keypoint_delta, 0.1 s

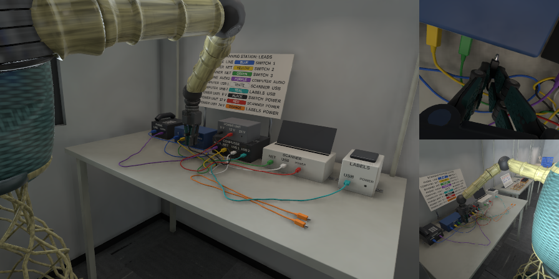R -73 357 1219, 0 100 1, 79 1 -61, 11. Base. Camera 1188, 1 27 96, 100 -4 0

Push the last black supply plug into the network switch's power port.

R502505502509500493492500507 B500500500
